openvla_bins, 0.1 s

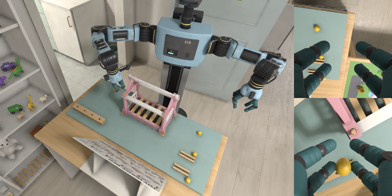R -161 -66 994, 6 51 86, 48 73 -48, 17, tips 19 -16 131, 19 17 131, -19 18 131, -19 -18 131. L 460 35 867, -5 67 74, 91 33 -23, 34, tips 18 25 131, 19 -25 131, -19 -25 131, -19 25 131. Base. Camera 961, 5 -67 -74

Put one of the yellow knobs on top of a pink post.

135 127 131 131 119 107 38 128 128 128 128 128 128 128 128 128 128 129 128 128 128 128 128 128 128 77 128 128 128 128 128 128 128 128 128 128 128 128 128 128 128
